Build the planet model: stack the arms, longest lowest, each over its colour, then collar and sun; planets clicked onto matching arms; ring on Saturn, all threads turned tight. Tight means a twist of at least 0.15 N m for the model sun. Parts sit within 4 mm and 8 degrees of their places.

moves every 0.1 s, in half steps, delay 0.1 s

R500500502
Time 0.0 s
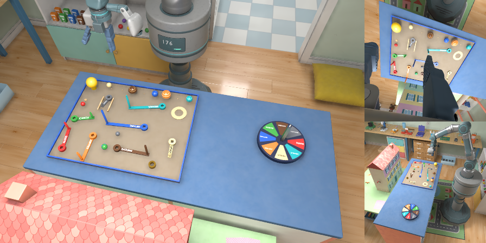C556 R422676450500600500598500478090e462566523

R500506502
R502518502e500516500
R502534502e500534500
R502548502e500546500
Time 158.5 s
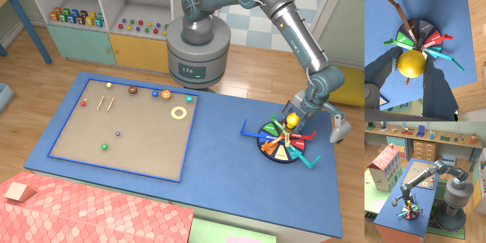C556 R599717385501600500550499414051e552623463

R470500498501620503500
R471502504502622502500
R472502508502616502500
R480502511502584501500
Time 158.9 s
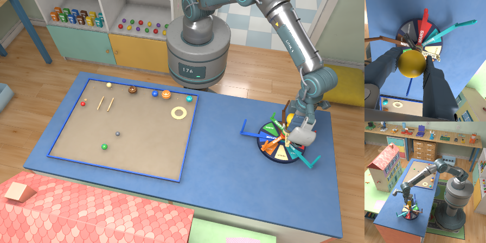C556 R594717385501600499466499406051e549621463

R488502508503546501500
R493502504503518501500
R497502502503506500500
hold
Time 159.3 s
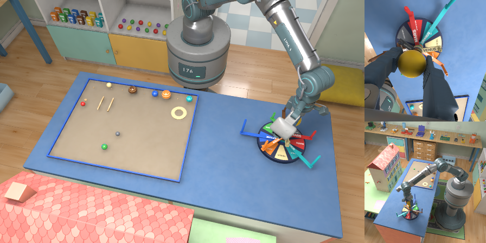C556 R592717386500600499439499421051e548620464

hold
R498502501502500499512
R497502500
R495502496
R496500495502490499500
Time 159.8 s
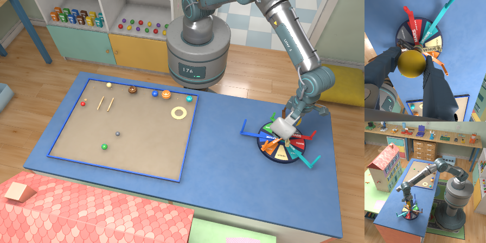C556 R592717386500600500439500421062e548620464

R508498494502452499500
R520500490500408497500
R528502493499384498500
R529500498499380498500
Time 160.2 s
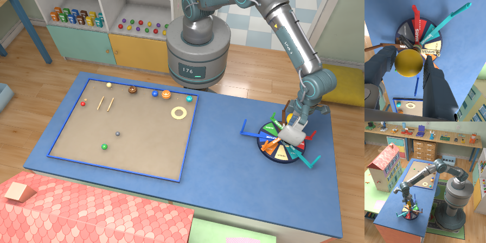C556 R594717384500600501467501406063e549623462

R529500507500382498500
R527500513498382498500
R525498521499380497500
R520498525499380497500
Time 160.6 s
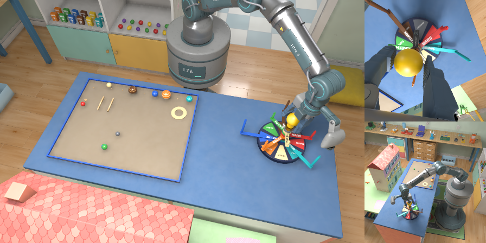C556 R600717384500600501549501413063e553625462

R516500528500382497500
R510500532500382497500
R504500533499380498500
R497500533500380498500
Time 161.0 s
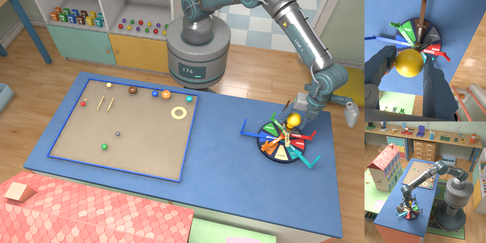C556 R603717389500600500598500480063e554623465

R489500532500382498500
R483500529500382500500
R477500525500380500500
R473500522500380500500
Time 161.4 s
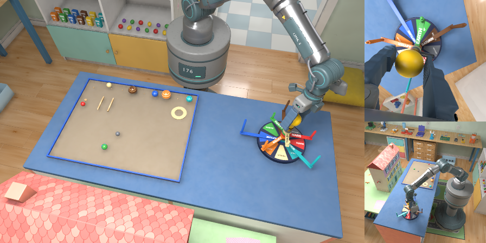C556 R601717396500600500572500569063e552616469

R470500515502382499500
R469500510502382499500
R467500501500382500500
R468500496500380500500
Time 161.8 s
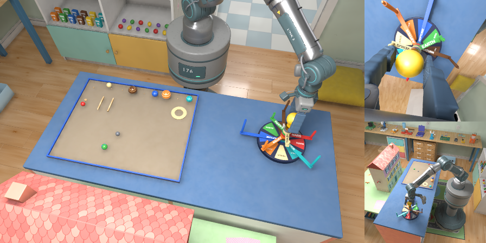C556 R596717398501600501506499600063e549613471

R471500490500380500500
R473502486500380500500
R478500479498382499500
R483500474499382499500
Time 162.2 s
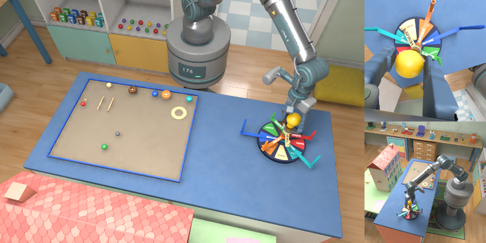C556 R591717396500600501429500570063e547613470

R489500471499380498500
R495502474499388498497
R502500486500428500500
R508500496498472500500
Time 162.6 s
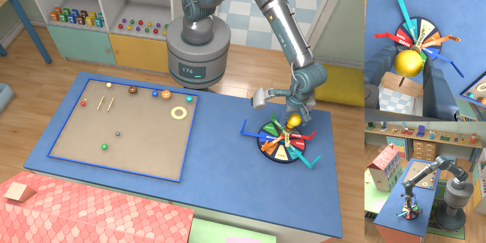C556 R588717390501600501400501494063e546616466

hold
R501500504498502500487
R500500502
R498500502500500500500
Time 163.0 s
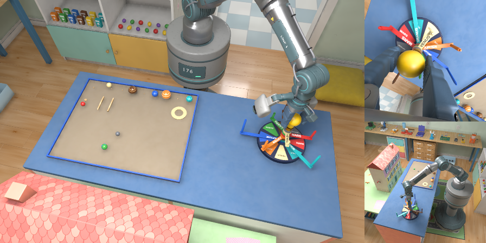C556 R590717390501600500402501482052e547616466

hold
R498500502500500500495
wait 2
R495500513500548500500
R498500524500598502500
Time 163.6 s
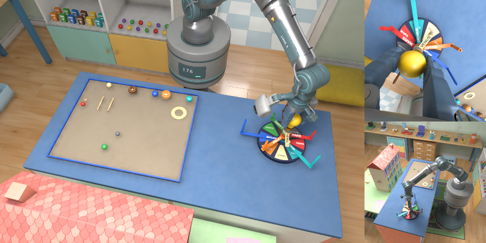C556 R590717390501600501402501482051e547616466

R502500528502622502500
R508500527502622502500
R511500524503620501500
R518500520503622501500
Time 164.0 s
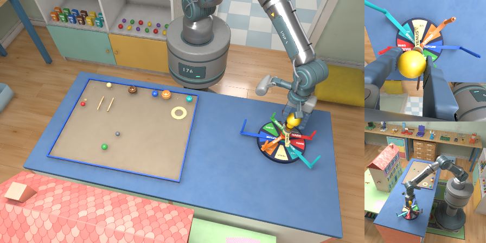C556 R591717394501600499416501555051e547613469

R521500515504622501500
R524500510504622500500
R524500504504622499500
R524500499502622498500
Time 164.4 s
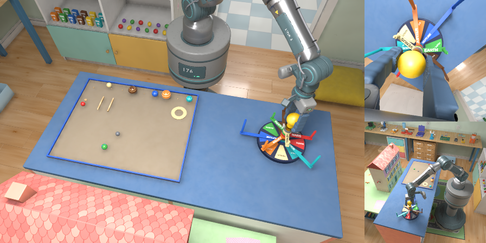C556 R595717397500600499488501599051e549613471

R524502494502620500500
R521500487502620499500
R518500483501622497500
R512500478500622497500
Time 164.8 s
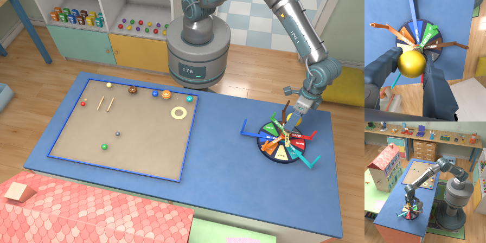C556 R600717396499600500568501573051e552617469

R507502476498622499500
R502502475498620499500
R496502473498620500500
R489502475498620500500
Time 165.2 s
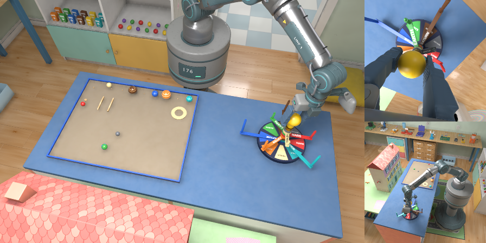C556 R602717390500600502599500484051e553623464

R483502476499622502500
R478502480499620503500
R474502485498620504500
R472502491499620504500
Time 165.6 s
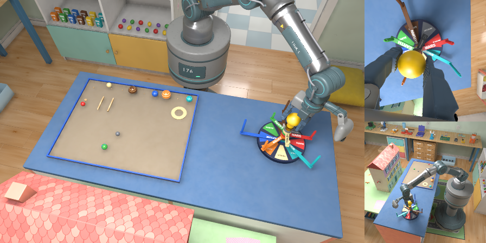C556 R600717386502600501560500420051e552624463

R470502497501620503500
R469502501502620502500
R470502508502618504500
R474502512503606503500
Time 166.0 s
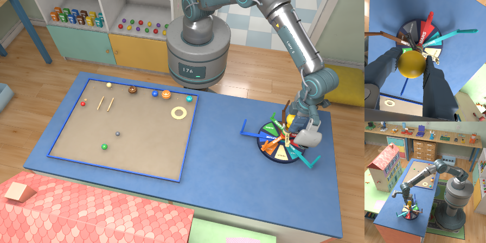C556 R595717385501600500479500402051e549622463

R483502510503566501500
R492502506503526500500
hold
hold
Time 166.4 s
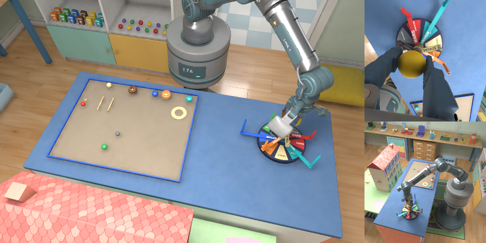C556 R592717386500600500433500425051e548620464

R496502501500498500512
R494502500
R493502498
R496500498501492499500
